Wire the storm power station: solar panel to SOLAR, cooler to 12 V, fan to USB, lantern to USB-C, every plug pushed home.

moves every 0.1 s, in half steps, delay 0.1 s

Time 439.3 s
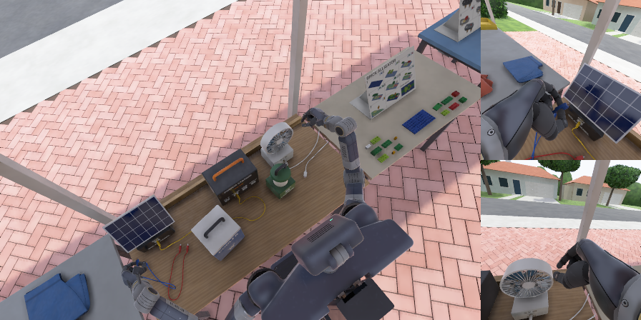C559 R542766453442580515491475596000t515535625i516558625m506543574r490540566l478539560e597800390 L349787300495568573600499508000t517464606i519444608m507455563r490457556l478458551e434795227

L520416477523510501500i501506497e498484492
L520418477522510500500e495480492
L520420477522510500500
L518420479522508500500
L518424483519508500500
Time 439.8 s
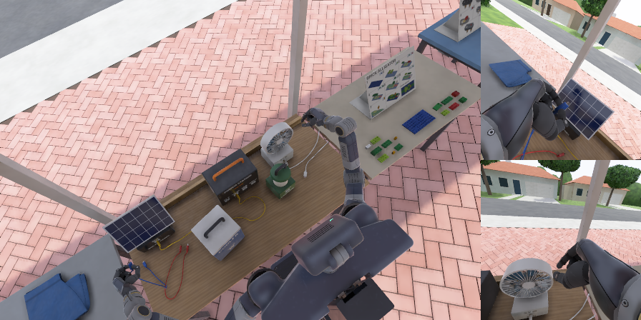C559 R542766453442580515491475596000t515535625i516558625m506543574r490540566l478539560e597800390 L355764294502551586600498499000t518464606i519445608m507455563r490457556l478458551e434791225

L517428485517508499500
L514432485517508499500e492474497
L513436487515506498500
L512438489514504500500
L511442490513504501500
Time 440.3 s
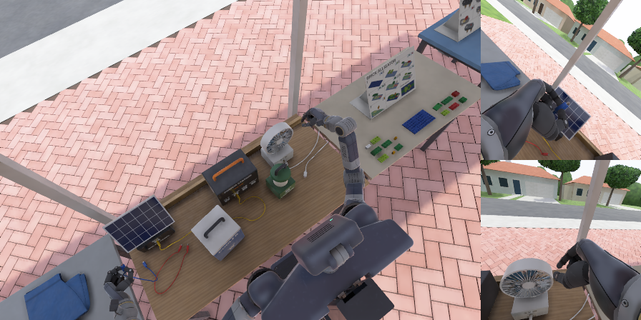C559 R542766453442580515491475596000t515535625i516558625m506543574r490540566l478539560e597800390 L358745291509538592600497492000t518464606i519445608m507455563r490457556l478458551e431784224

L511444490512506500500
L511442490513506499500
L511442490513504499500
L511444490513504499500e494470498
L510444492512504500500
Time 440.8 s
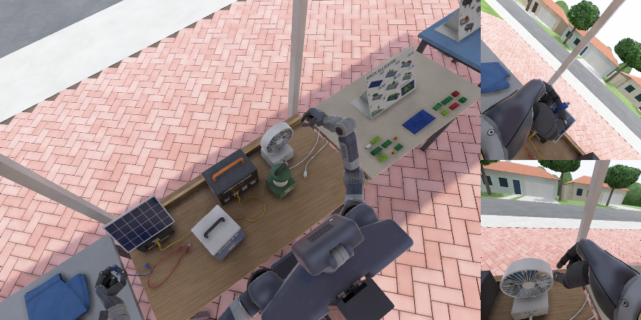C559 R542766453442580515491475596000t515535625i516558625m506543574r490540566l478539560e597800390 L361729289513526596599498487000t518464606i519445608m507455563r490457556l478458551e429778226

L509442489512504500500
L511442490512504500500
L510444492513504499500
L512444493513504499500
L510444492512504500500
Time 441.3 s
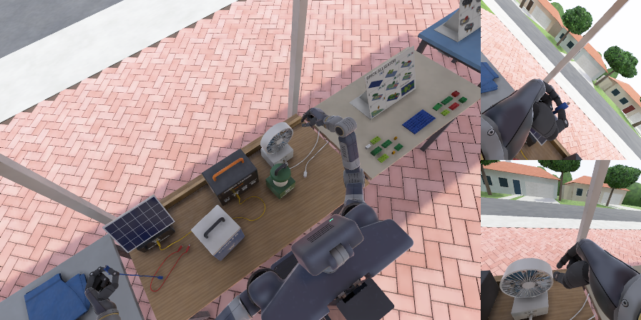C559 R542766453442580515491475596000t515535625i516558625m506543574r490540566l478539560e597800390 L363714287517515597599499483000t518464606i519445608m507455563r490457556l478458551e427770227

L511442490512504500500
Re500500500 L511444490513504499500e497466505
L510452492510504499500
L509462494507504500500
L507478497504502500500
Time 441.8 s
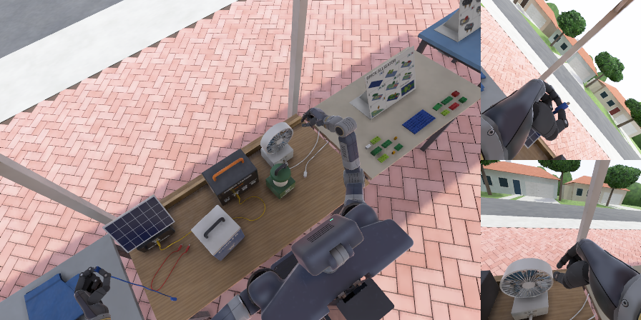C559 R542766453442580515491475596000t515535625i516558625m506543574r490540566l478539560e597800390 L365699285521506598598500479000t518464606i519445608m507455563r490457556l478458551e425762228

hold
hold
hold
hold
hold
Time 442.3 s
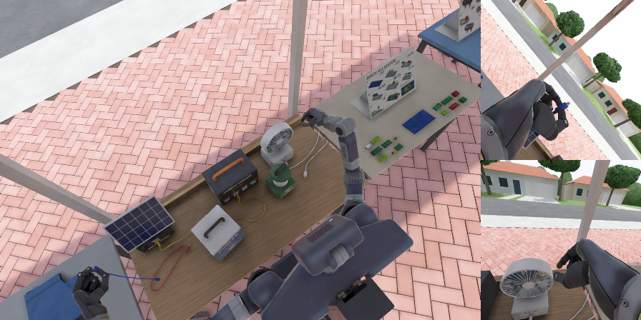C559 R542766453442580515491475596000t515535625i516558625m506543574r490540566l478539560e597800390 L365698284521504598598500478000t518464606i519445608m507455563r490457556l478458551e425761229

L506498499
hold
hold
hold
hold
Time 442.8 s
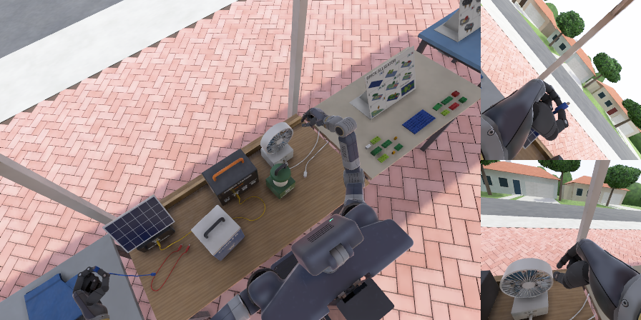C559 R542766453442580515491475596000t515535625i516558625m506543574r490540566l478539560e597800390 L366698284521504598598500479000t518464606i519445608m507455563r490457556l478458551e425761229

hold
hold
hold
hold
hold
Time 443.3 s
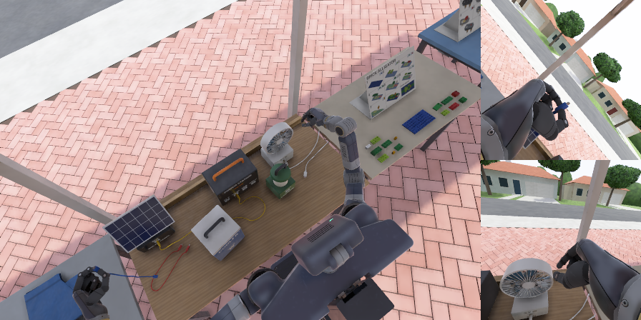C559 R542766453442580515491475596000t515535625i516558625m506543574r490540566l478539560e597800390 L366698284521504598598500479000t518464606i519445608m507455563r490457556l478458551e425761229

hold
hold
hold
hold
hold
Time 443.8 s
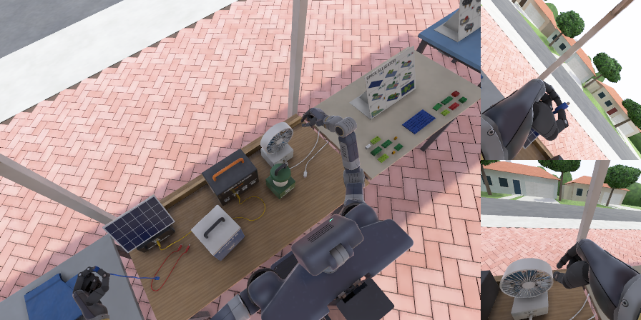C559 R542766453442580515491475596000t515535625i516558625m506543574r490540566l478539560e597800390 L366698284521504598598500479000t518464606i519445608m507455563r490457556l478458551e425761229

hold
hold
hold
hold
hold
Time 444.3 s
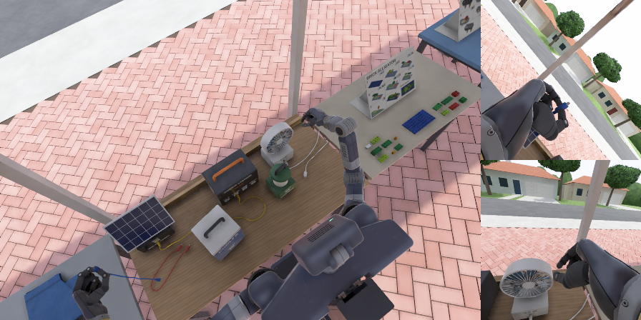C559 R542766453442580515491475596000t515535625i516558625m506543574r490540566l478539560e597800390 L366698284521504598598500479000t518464606i519445608m507455563r490457556l478458551e425761229

hold
hold
hold
hold
hold
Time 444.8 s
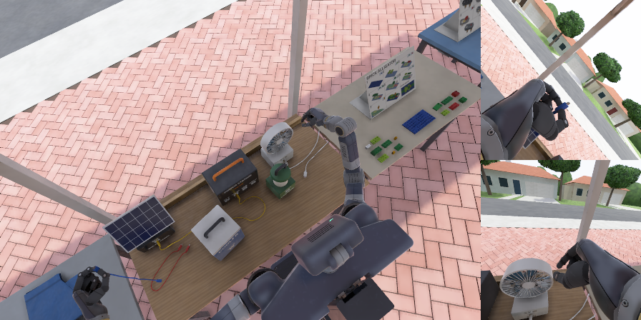C559 R542766453442580515491475596000t515535625i516558625m506543574r490540566l478539560e597800390 L366698284521504598598500479000t518464606i519445608m507455563r490457556l478458551e425761229

hold
hold
hold
hold
hold
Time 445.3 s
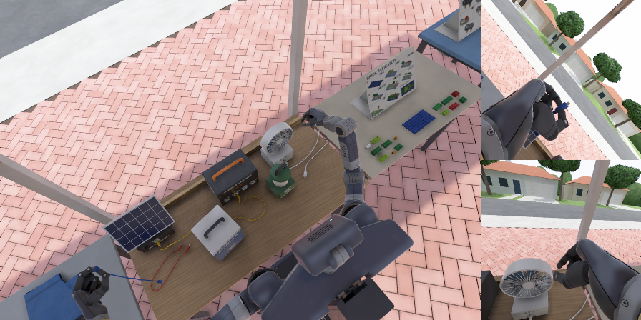C559 R542766453442580515491475596000t515535625i516558625m506543574r490540566l478539560e597800390 L366698284521504598598500479000t518464606i519445608m507455563r490457556l478458551e425761229

hold
hold
hold
hold
hold
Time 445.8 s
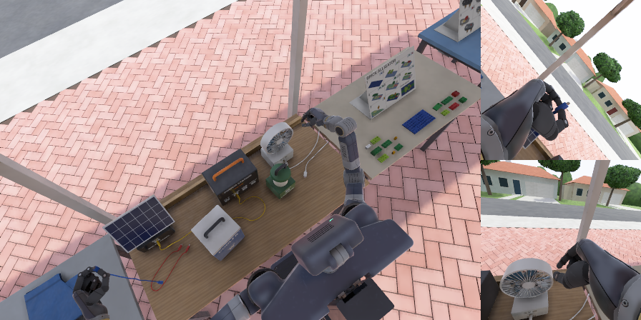C559 R542766453442580515491475596000t515535625i516558625m506543574r490540566l478539560e597800390 L366698284521504598598500479000t518464606i519445608m507455563r490457556l478458551e425761229

hold
hold
hold
hold
hold
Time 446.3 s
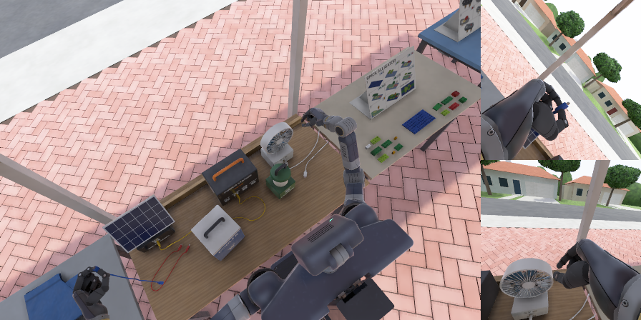C559 R542766453442580515491475596000t515535625i516558625m506543574r490540566l478539560e597800390 L366698284521504598598500479000t518464606i519445608m507455563r490457556l478458551e425761229

hold
hold
hold
hold
hold
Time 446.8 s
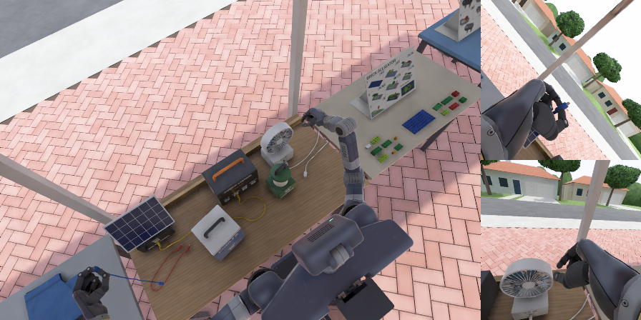C559 R542766453442580515491475596000t515535625i516558625m506543574r490540566l478539560e597800390 L366698284521504598598500479000t518464606i519445608m507455563r490457556l478458551e425761229

hold
hold
hold
L524506499497506501500
L546512499497512501500
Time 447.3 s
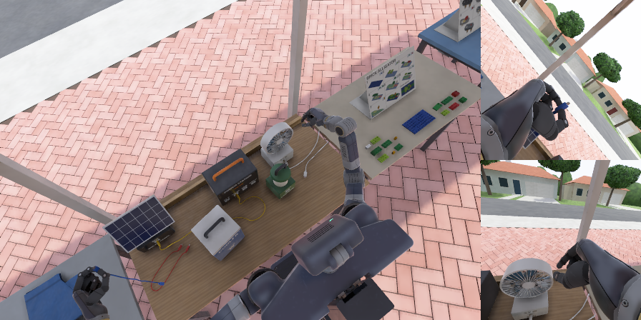C559 R542766453442580515491475596000t515535625i516558625m506543574r490540566l478539560e597800390 L366698285522505597598500478000t518464606i519445608m507455563r490457556l478458551e425761229

L559516497497516501500
L563520498496518502500t502493496i501505497
L563520498496520502500t502492496i501506497e510524488
L564520500494520501500t502491495i501508496
L565524501493520503500t502489494i502509495
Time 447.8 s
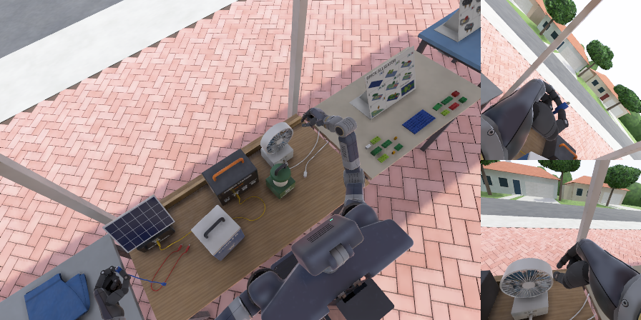C559 R542766453442580515491475596000t515535625i516558625m506543574r490540566l478539560e597800390 L382703284537508593593500463000t518464606i519444608m507455563r490457556l478458551e427767226

L567528503493520503500t502488493i502510494
L568536505491520504500t502487492i502512493
L569542511490520505500t502485491i502513492
L567550517487520506500e509534496
L566558523485518505500i501514492
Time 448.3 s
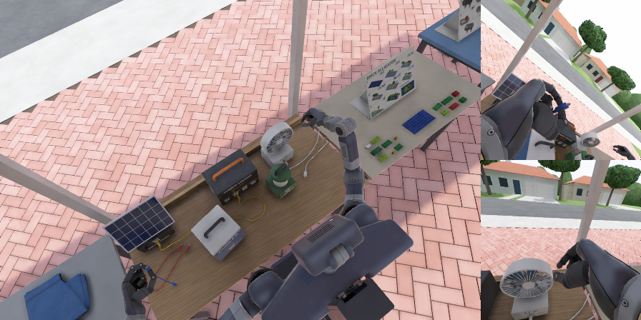C559 R542766453442580515491475596000t515535625i516558625m506543574r490540566l478539560e597800390 L401714286552517583585500447000t518464606i519445608m507455563r490457556l478458551e429776225

L564564526484518506500
L560568529481518507500
L559570530481518507500
L561570532482516505500e511538505
L561570532484516506500e512534503
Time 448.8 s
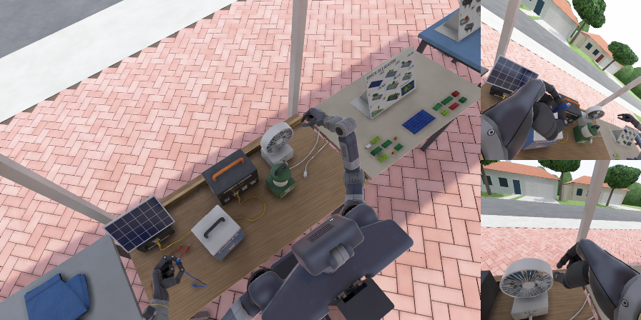C559 R542766453442580515491475596000t515535625i516558625m506543574r490540566l478539560e597800390 L418733294564533570575495434000t518464606i520445609m507455563r490457556l478458551e431787226

L560570529483516508500
L559570530481516507500
L559570533481516507500
L561570532483518508500
L561570532483516508500
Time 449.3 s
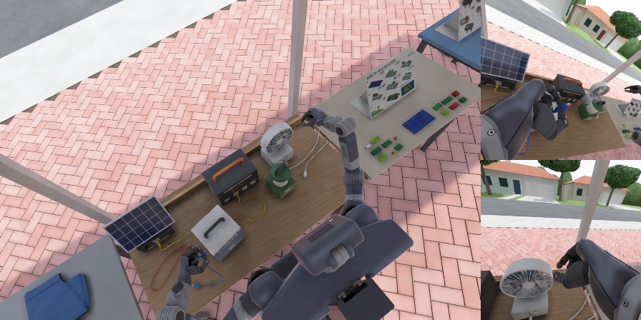C559 R543766453442580515491475596000t515535625i516558625m506543574r490540566l478539560e597800390 L435753302570547553565488425000t518464606i520445609m507455563r490457556l478458551e434797228

L559570533483516508500e509526513
L560568536483516508500e507524512
L560568536483514508500
L559568538485514509500
L560566540485514509500
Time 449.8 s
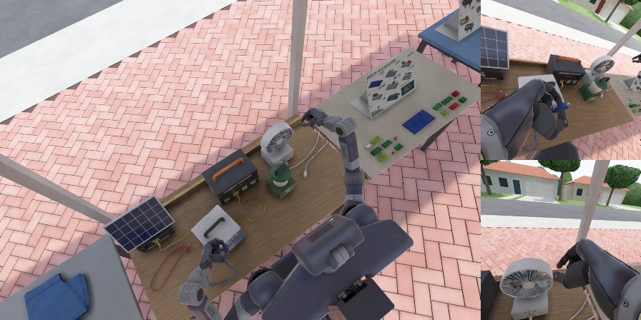C559 R543766453442580515491475596000t515535625i516558625m506543574r490540566l478539560e597800390 L451773311573560534555479419000t518464606i520445609m507455563r490457556l478458551e437804232

L560566540485514509500
L561568539485514509500
L561568539486512510500e491510530
L560566540486512510500e486506534
L560566540486514510500e481504545
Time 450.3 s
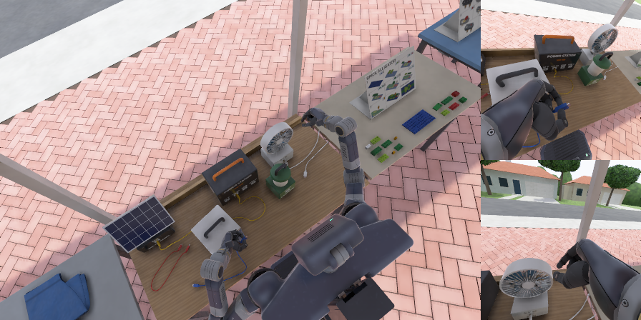C559 R543766454442580515491475596000t515535625i516558625m506543574r490540566l478539560e597800390 L467793322571569515546472416000t518464606i520445609m507455563r490457556l478458551e435809240

L560568540486514510500
L560568540485512509500
L560568540484512511500t504485491i502514491
L560568540485512512500
L558566539486512510500
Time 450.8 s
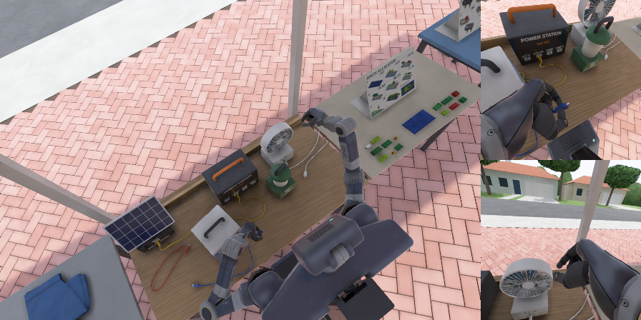C559 R543766454442580515491475596000t515535625i516558625m506543574r490540566l478539560e597800390 L484812333565576495537463415000t518464606i519445609m507455563r490457556l478458551e430811255

L553560536487510509500
L539546528491508506500
L527530517495504504500e497496538
L512514508498502503500e497494519
L502504501t502486492i503512492e498498506
